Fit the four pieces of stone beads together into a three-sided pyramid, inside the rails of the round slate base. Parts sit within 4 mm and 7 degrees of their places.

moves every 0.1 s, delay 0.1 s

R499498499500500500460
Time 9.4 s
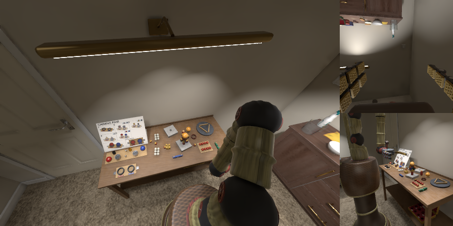C544 R626665340591508541459505591132e564555312

R497503502499500504460
R494509506498500509460
R490517512496500516500
R486526517494499523500
R482532521492499528460
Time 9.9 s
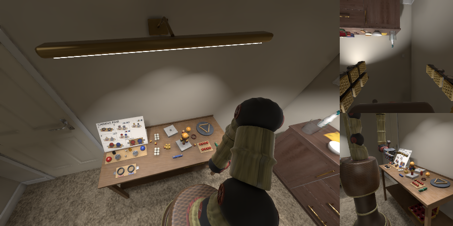C544 R622674346586534539458500591118e560548309

R479536523491500531460
R478538525491500532460
R477539527492500533460
R477540527493500532460
R476541527494500531460
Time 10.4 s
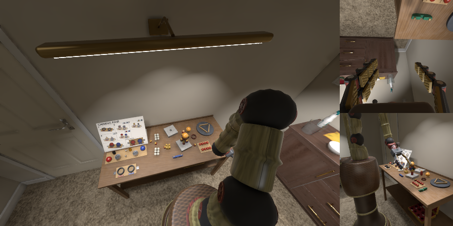C544 R609696361553579530462490592072e560541307

R476543528495500530460
R475543530497500529467
R476542528499500525500
R478538526501500520500
R480536522502501517500
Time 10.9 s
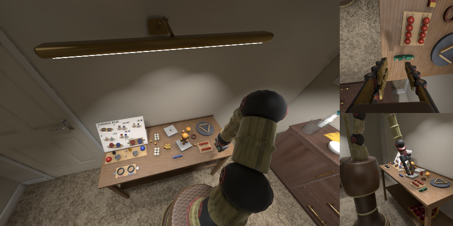C544 R597716374517595527470479593034e568553318

R481537522503501516500
R482540522503501516500
R487535518503501513500
R493527512502501509500e510532509
R498513505
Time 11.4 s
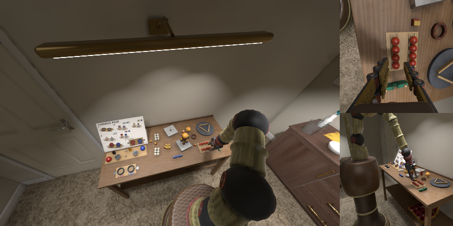C544 R589736386493595530478470593034e572575321

R500504500501500501500
hold
R500498497501500500500
hold
R500499499
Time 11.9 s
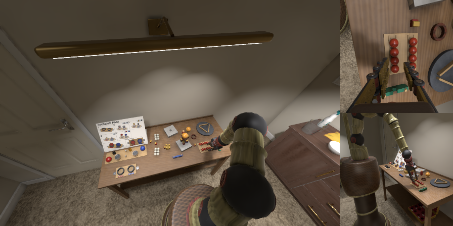C544 R590736386493595531478468592034e573577321

R499501499
R496504498
R494507497500501500500
R493511498
R494513500500501500500
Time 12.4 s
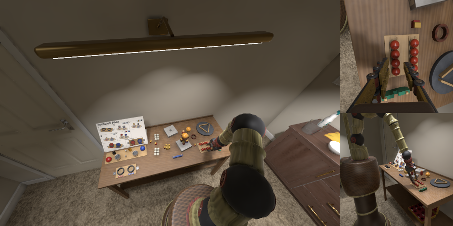C544 R588739386493595531479469593034e572580322

R495514501
R498513503
R498510503
R498508502500500500480
R499504501
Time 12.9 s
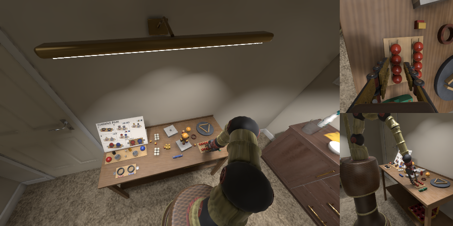C544 R586746387493595530480469593034e572586324

R499502500
hold
R499499499
hold
hold
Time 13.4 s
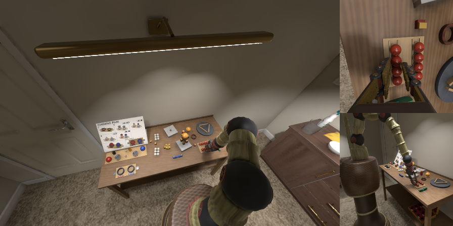C544 R586747387493595530480469593025e572587325

hold
hold
hold
hold
R499497498
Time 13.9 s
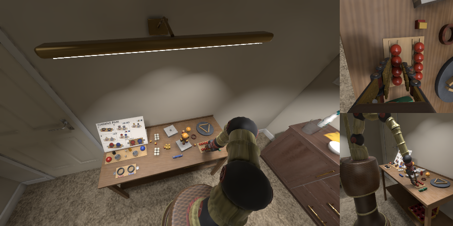C544 R586747387493595530480469593024e572587325

hold
hold
hold
R499487499500502500500
R499476499500506500500
R501468503501514500500
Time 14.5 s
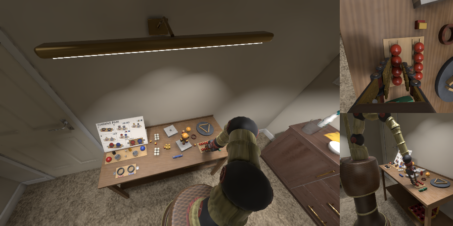C544 R586744387494595530482469593024e571582323

R501468508501523501500
R503474517502530502500
R505483524503534502500
R506490527504536502500
R505490528505536502500
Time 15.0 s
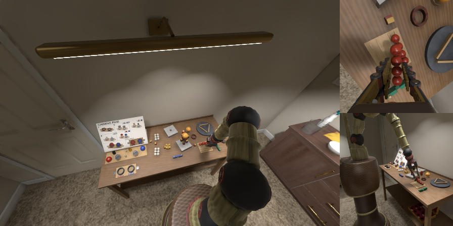C544 R588732396507594533529467590024e567573330

R505491528507535503500
R505492528509535503500
R506493528510534505500
R506494528511534506500e492513512
R506495529511533509500
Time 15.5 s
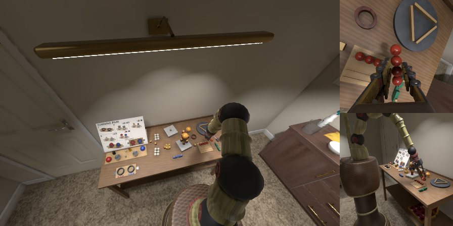C544 R592730411523591535578461549024e562577335

R505496530511532511500
R505495529511532513500
R505497527511531515500
R505496527511530517500
R504498525509528518500
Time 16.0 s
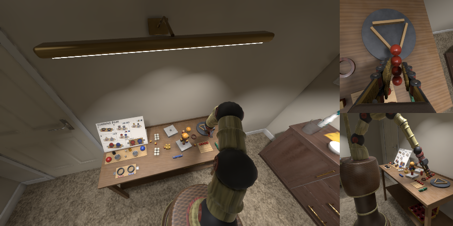C544 R595729427524590537597479489024e564580343

R503498520507522515500
R502499514504516511500
R501498510504513510500
R500498510504512510500
R501499510503512510500
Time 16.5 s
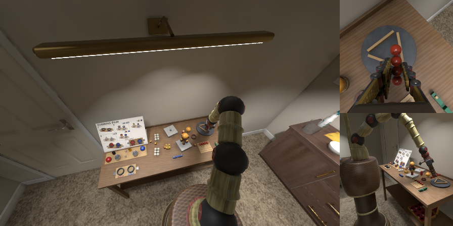C544 R596729436515591539588506453024e569579351

R501498512503512510500
R501498512503513510500
R501499511502513510500
R501499513502514512500
R502502517503520516500
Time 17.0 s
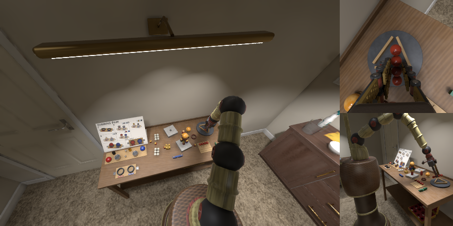C544 R597730443508592539574521436024e573583353

R502505522503525520500
R502508522502525521500
R501510519501523519500
R500510514501519515500
R499508508501513511500
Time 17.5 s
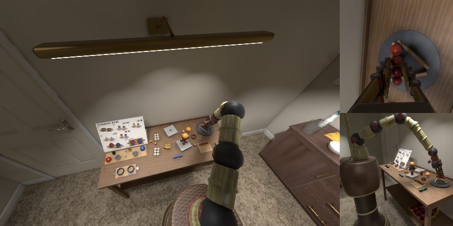C544 R598735453494591540531540414024e578595357

R499504503
R499500499500502502500
R499497498500501500500
hold
hold
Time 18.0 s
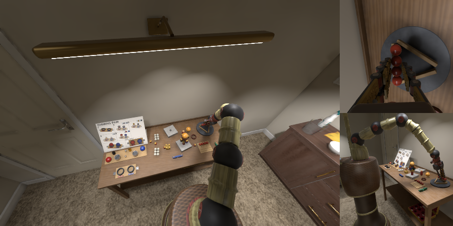C544 R597737455491591541520542412024e579597357

R497503500
R494507502
R494511502
R495510501501500499500
R497509499
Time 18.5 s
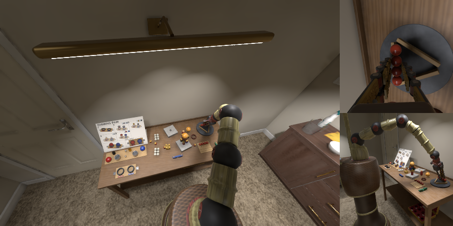C544 R596741456491591541520542412024e578602359

R499507499
R500505499
R499504500
hold
hold
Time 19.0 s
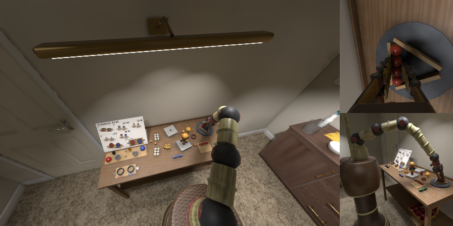C544 R596745457491591541520542412024e578604360

R499499500500500500510
R499499500500500500508
hold
hold
hold
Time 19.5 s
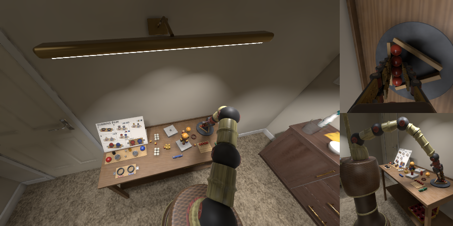C544 R596746457491591541520542412032e578605360

R499498497
hold
hold
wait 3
R499497498
hold
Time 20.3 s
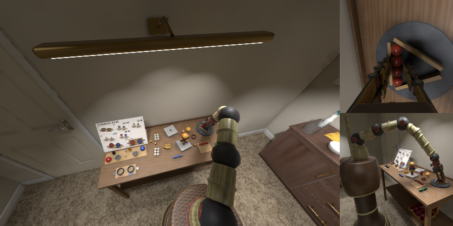C544 R596745457491591541520542412032e578604360

hold
hold
R500488494
R501476490501500500540
R501461487501500500540
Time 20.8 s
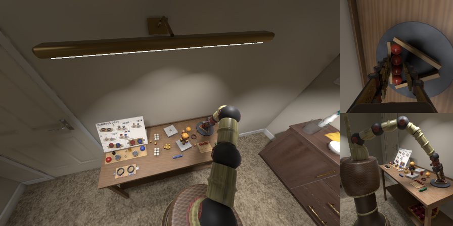C544 R596741455491590542520543412032e578600358

R495455484500500500540
R476456487501500499540
R455465490501501499540
R441476493501501498540
R437483495501501498540
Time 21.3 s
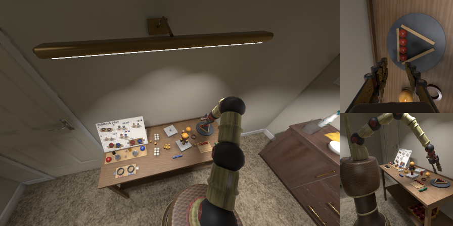C544 R578722450494590544520544413053e567579353

R436488495501500499540
R437489495501500500534
R438492493
R437493492499501501500
R437497490497500502500
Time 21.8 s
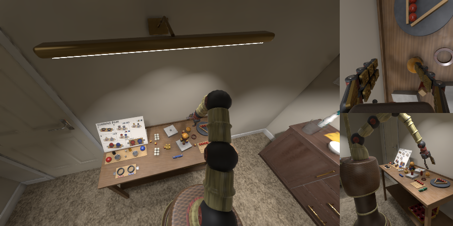C544 R545717447495590544519544412092e548571352

R437500488496500503500
R438502486494500504500
R438503484492499505500
R440505482490499506500
R441507481489499507500
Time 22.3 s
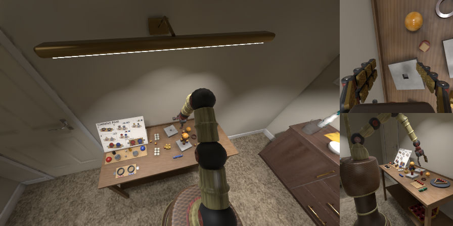C544 R516719440489594533518535408092e532571352

R441509479487499508500
R442511478486498509500
R443515478486498509500
R445519479486498509500
R451522481487498509500
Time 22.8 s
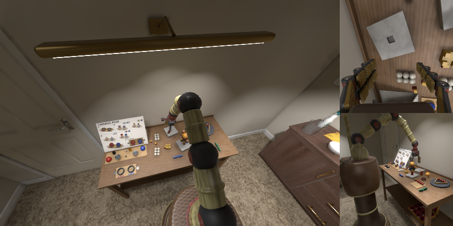C544 R483729428475597507517512402092e519580355

R459524485488499509500
R471524489490499507500
R484521494493500506500
R494512498497500504500
hold
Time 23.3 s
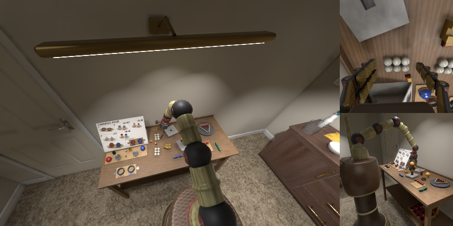C544 R472739423467594494518500402092e515594360

R501497500
hold
hold
hold
R502499500
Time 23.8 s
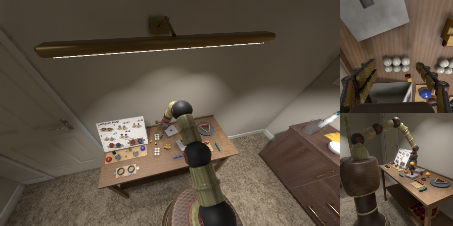C544 R472739424466594494518500402092e515594360

R503499501
hold
hold
hold
R497503498
R493509496500501500500
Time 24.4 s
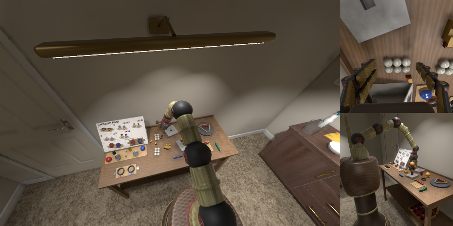C544 R472739424466594494518501402092e515595360

R492514495
R492515497
R494515497
R496512498500501500474
R498507499
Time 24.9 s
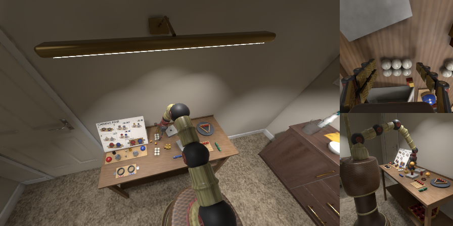C544 R468748423467594494517500401092e512601361

R499504499
R500501499
hold
hold
hold
